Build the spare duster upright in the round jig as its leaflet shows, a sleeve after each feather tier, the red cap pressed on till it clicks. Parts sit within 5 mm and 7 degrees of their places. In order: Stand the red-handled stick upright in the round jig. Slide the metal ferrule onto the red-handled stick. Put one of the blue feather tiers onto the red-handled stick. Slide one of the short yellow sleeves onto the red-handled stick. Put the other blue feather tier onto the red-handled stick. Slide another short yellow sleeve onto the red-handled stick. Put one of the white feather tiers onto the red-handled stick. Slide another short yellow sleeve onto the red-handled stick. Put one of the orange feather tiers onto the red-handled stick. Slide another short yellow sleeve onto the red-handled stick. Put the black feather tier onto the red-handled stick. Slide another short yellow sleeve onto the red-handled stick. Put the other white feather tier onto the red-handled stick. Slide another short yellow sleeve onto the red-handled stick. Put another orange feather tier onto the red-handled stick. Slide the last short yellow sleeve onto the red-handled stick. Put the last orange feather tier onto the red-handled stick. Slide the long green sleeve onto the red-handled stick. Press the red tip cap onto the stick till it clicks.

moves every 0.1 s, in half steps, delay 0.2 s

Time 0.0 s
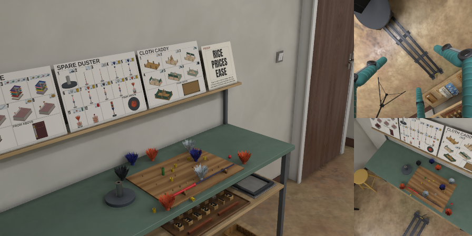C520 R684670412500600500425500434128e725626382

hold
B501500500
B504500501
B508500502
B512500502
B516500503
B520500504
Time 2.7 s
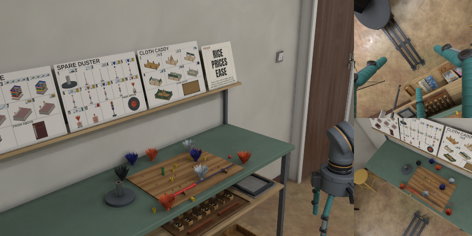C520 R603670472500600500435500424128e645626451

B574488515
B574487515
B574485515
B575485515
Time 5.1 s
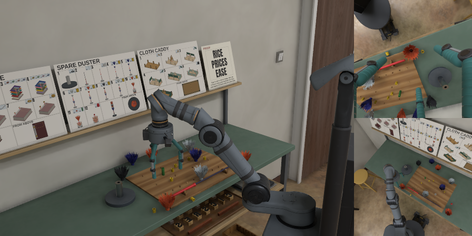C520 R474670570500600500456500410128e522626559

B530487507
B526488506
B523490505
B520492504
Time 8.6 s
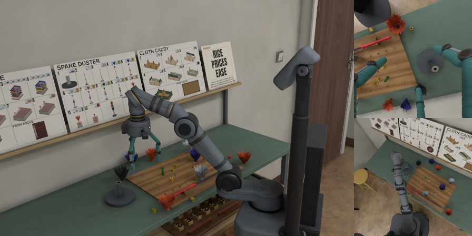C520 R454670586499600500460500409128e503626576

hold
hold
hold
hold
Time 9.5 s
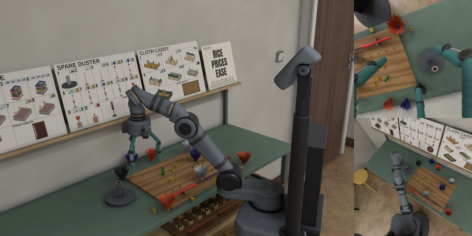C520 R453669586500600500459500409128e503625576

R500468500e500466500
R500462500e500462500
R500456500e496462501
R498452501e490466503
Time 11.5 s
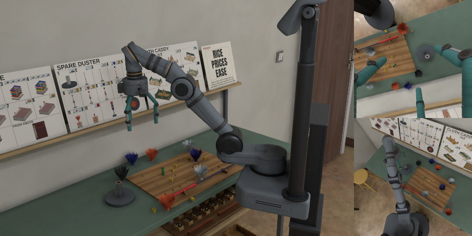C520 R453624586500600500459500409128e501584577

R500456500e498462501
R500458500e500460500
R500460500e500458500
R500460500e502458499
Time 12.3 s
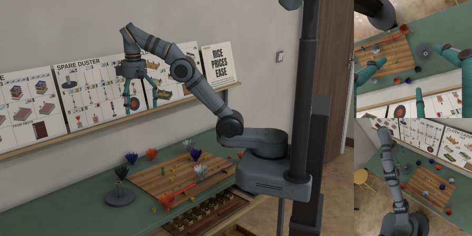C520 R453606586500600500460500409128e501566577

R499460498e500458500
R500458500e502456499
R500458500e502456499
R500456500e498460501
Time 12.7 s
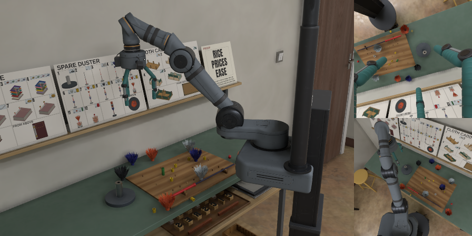C520 R453598586500600500459500409128e501557577

R500458500e498460501
R498460501e500458500
R500458500e500458500
R500458500e500458500
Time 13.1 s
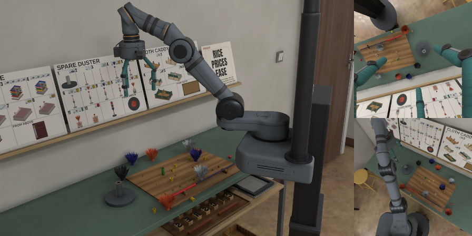C520 R453589586500600500459500409128e501548577

R500458500e500458500
R500458500e500458500
R500458500e500460500
R500462500e502458499
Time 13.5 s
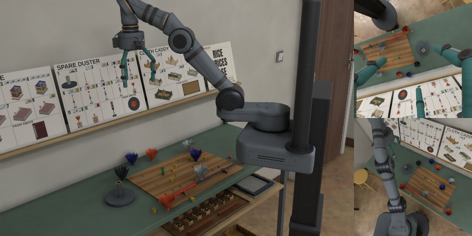C520 R453579586500600500460500409128e501538577

R500466500e509452498
R500472500e515448496
R500478500e509464498
R499484498e502482499
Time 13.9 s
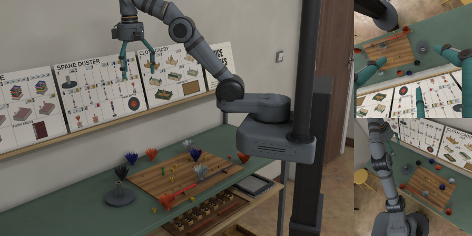C520 R453572586500600500460500409128e503528576

Re500494500
hold
hold
R502500503500500500460
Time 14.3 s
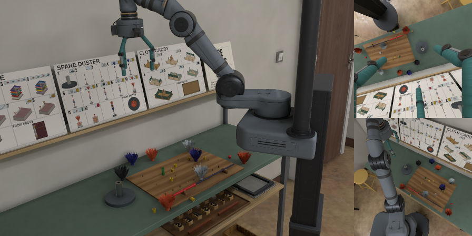C520 R453570586500600500459500409128e503526576

R504510512503498498460
R506524523505494493460
R509546541507488489460
R516566559510484484460
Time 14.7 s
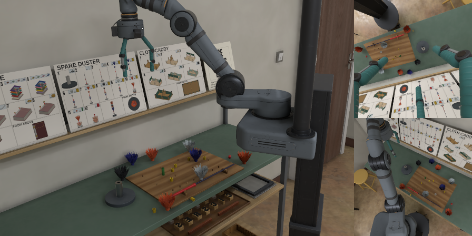C520 R454573589502600502461502408115e504526577

R519580564510484484460
R521586560510482487460
R521590552507482489460
R522592544504484492460
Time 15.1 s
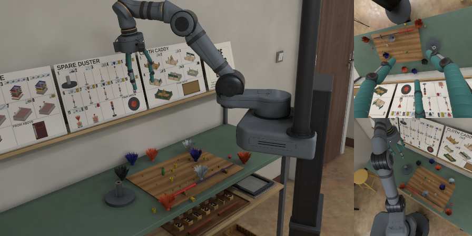C520 R458590601513599510474513404080e505526580

R523596535502486496461
R525598529499486498500
R528600519496488501500
R530600512494492502500
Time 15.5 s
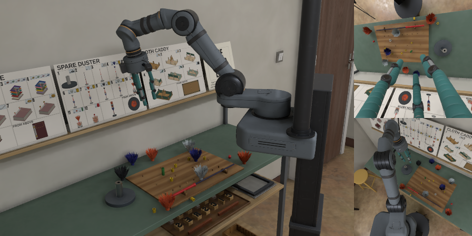C520 R463611610517598513486515402044e505526583

R532602505492494503500
R533600500494496505500
R536600494492498506500
R540598489492502506500
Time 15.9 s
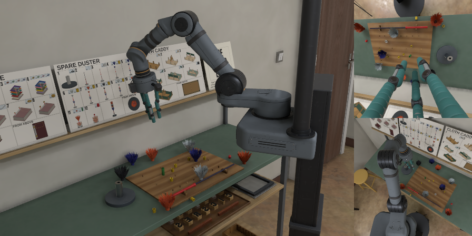C520 R470633611515598509491511401032e504528587

R543596487492504509500
R544594485492506509500
R549592484493508511500
R550586483495510509500
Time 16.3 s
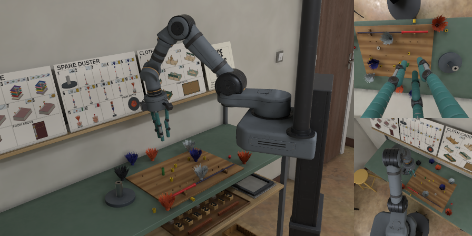C520 R479655608510599503487504401032e500532593

R540562486496510508500
R527536492498506504500
R521526494500504503500
R521526494500506503500
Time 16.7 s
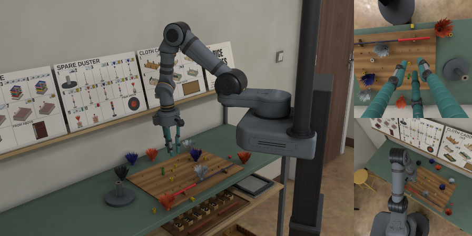C520 R488669606505600500481501402032e497539599

R519526495500506503500e497520505
R521526494500506503500e506522495
R521526491500506503500
R521526491501506502500
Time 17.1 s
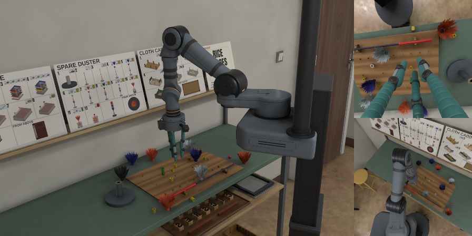C520 R492675605503600499476499403032e496543600

R522530495501504502500
R523530497501504502500
R523530497501506502500
R523538497503508500500
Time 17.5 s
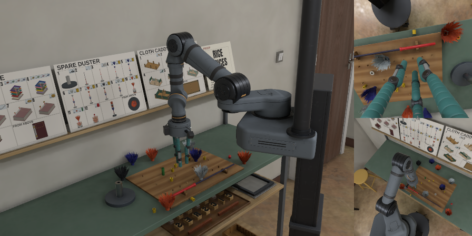C520 R497682603501600498473499404032e501550598

R525550496503508500500
R519544495
R509530498
R501516502
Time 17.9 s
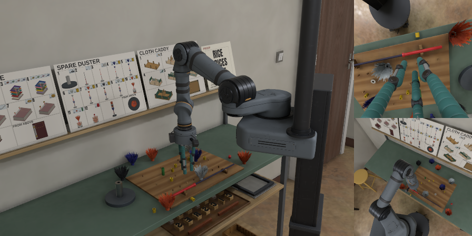C520 R502691602500600499468499405032e506559596

hold
R498500501501500502500
hold
hold
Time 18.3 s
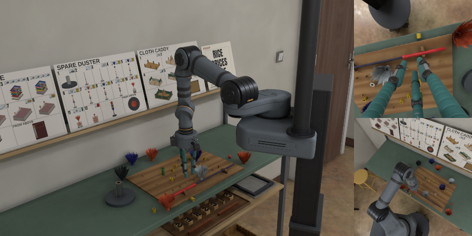C520 R502693602500600500468500405032e507561595

R503510498
R508526494
R511544489
R511558489
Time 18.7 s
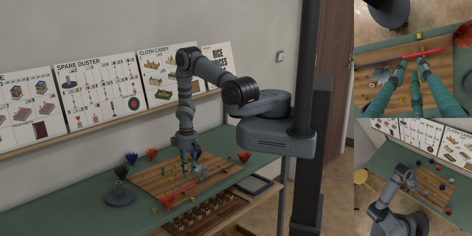C520 R503696602500600500468500405032e508564595

R508560491
R505554496
R500540500
R500524500
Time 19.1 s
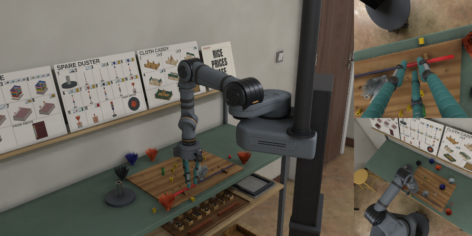C520 R505708600500600499468499405032e510576593

R500510500
hold
R500500500
hold
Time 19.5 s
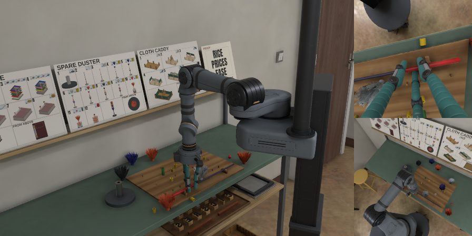C520 R505712600500600500468500405032e510580593

hold
R500502500
R500506500
R500506500
R500506500
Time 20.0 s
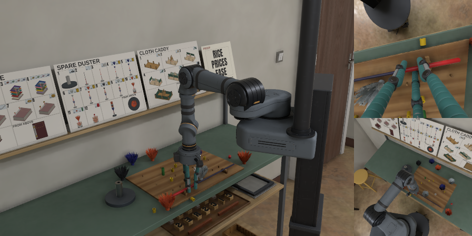C520 R505712600500600500468500405032e510580593

R498506501
R500506500
R500504500
R500504500
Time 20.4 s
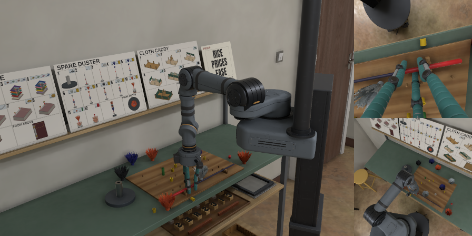C520 R505714600500600500468500405032e510581593

R500500500
hold
hold
hold
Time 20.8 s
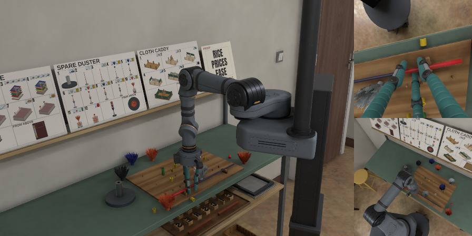C520 R505714600500600500468500405032e510582593

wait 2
R500498500
R500498500500500500468
R500498500
hold
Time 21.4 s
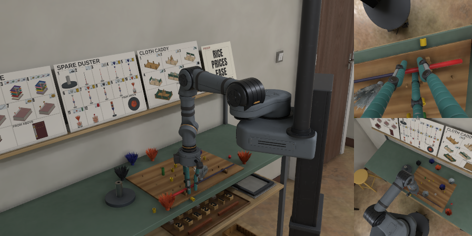C520 R505713600500600500468500405032e510581593

hold
hold
hold
hold
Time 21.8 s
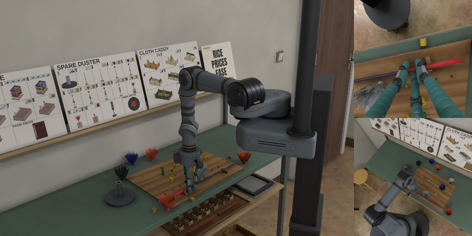C520 R505713600500600500468500405019e510581593

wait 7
Re499500498
Re499498498
R500494500e499494498
R502486499
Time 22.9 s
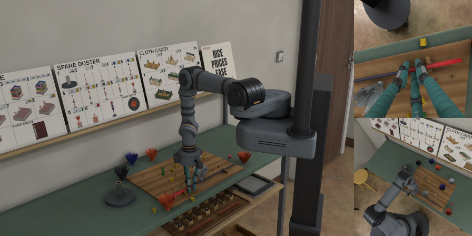C520 R505713600500600500468500405019e510581593

R508474491
R515464483
R514452476502498499500e521456458
R510442474506496498500
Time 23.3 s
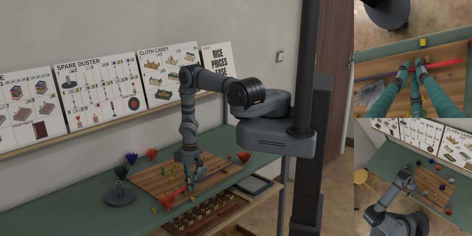C520 R506709599499600500468500405019e512576591

R491434476514490499500
R470434485526482497500
R502498499500500500500
hold
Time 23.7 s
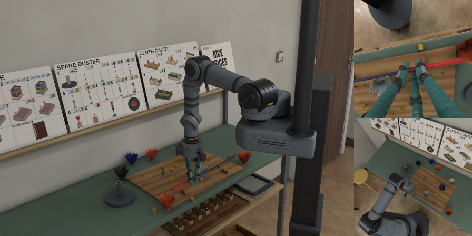C520 R506697594499600507473506404018e521567571

hold
R499506506
hold
hold
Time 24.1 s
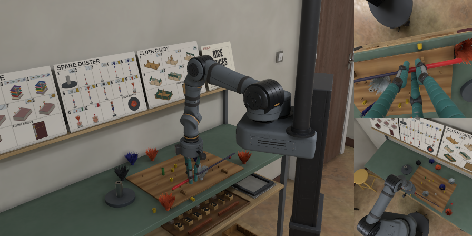C520 R506698595499600504472504404019e518568578

R498492501
R497482505
R500460503
R502438499
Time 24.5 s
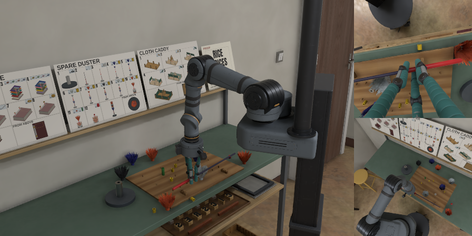C520 R507697594499600505472504404019e519566577

R500438497
R500454500
R500476503
R500492500
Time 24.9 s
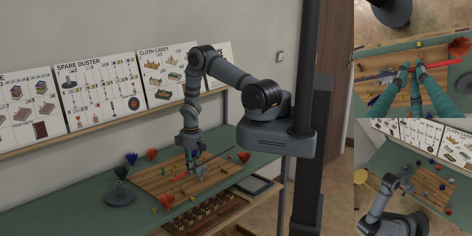C520 R507685594498600505472505404019e520555576

hold
hold
R498500501
R493498511498506497500
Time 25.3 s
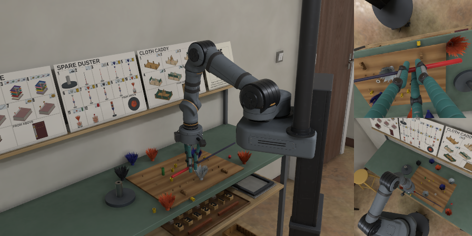C520 R507683594499600505472504404018e520554576

R486494524495512494500
R474490538492518486500
R463486547491522482500
R453484544499518476500
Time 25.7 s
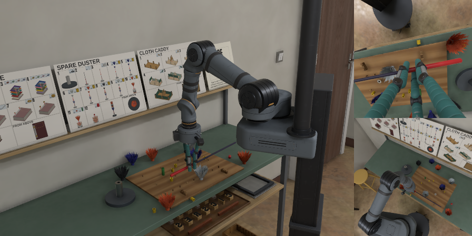C520 R505682597503600502466503406019e516555579

R448482534509510473500
R442480520521502468500
R439480510528496468500
R435480505532490467500
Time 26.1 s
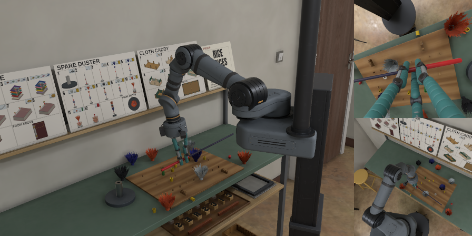C520 R494678606522598502457511411018e502560579

R437480504534488466500
R441482503534486468500
R449484500532482472500
R458486492530476476500
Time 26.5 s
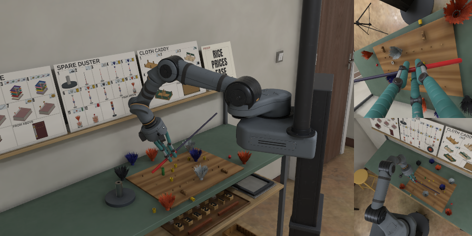C520 R481674607545586525469541414018e485572568

R466488489530470479500
R472490487528464481500
R473492485526464482500
R472492484528464483500
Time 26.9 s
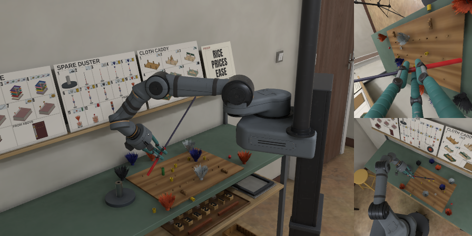C520 R472671606551569552493563423018e478582556

R475492484528464483500
R472490484528462483500
R472490484528464483500
R474490483528464483500
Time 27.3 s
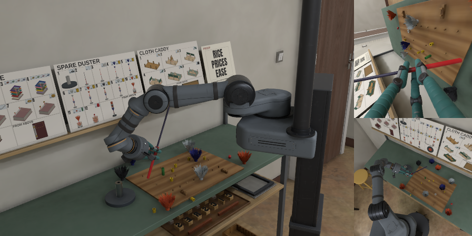C520 R466669602541550577521576439018e477591542

R473490485526464482500
R472490484526464482500
R472490481526464485500
R470490481526462487500
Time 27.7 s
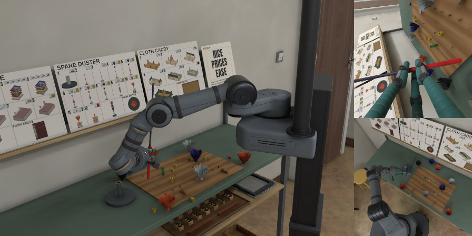C520 R460667599523528593545582464018e479600532

R467490480523462490500
R463488478518460494500
R459486477513458500500
R453484473507458505500
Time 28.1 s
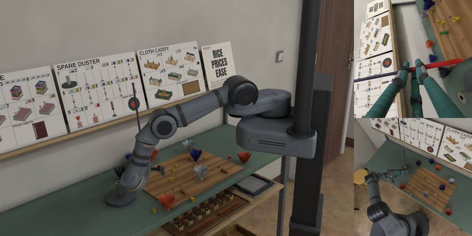C520 R453664595497510599558581494018e482604525

R449484471503456508500
R446484471503456510500
R449486474501456512500
R450492481500460510500
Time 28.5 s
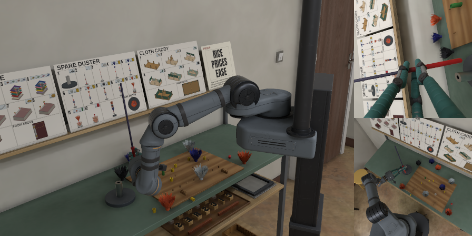C520 R443661589464504593553583517018e482600522

R454502490501466507500
R460510501501476504500
R468514508501484504500
R477512510
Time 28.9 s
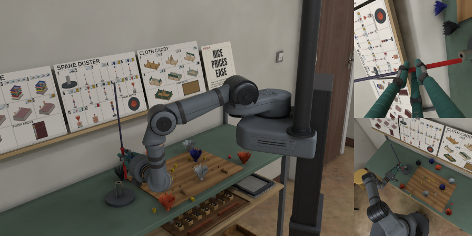C520 R432660585440501580541586530018e480601527

R489510509
R495506507
hold
hold
